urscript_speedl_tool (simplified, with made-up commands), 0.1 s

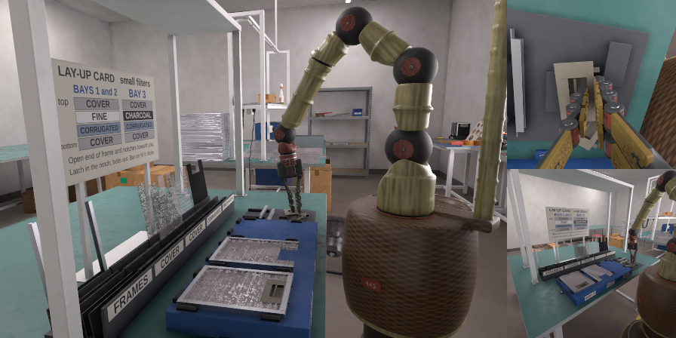R 153 360 1205, 14 99 -6, 99 -14 -2, 7. Base. Camera 1152, 0 17 98, 100 2 0

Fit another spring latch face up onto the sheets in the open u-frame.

speedl(in_tool([-0.005, 0.011, -0.046, 0.00, 0.00, 0.00]), a=5)
rq_move(255)
set_base([0.000, 0.000, 0.00])
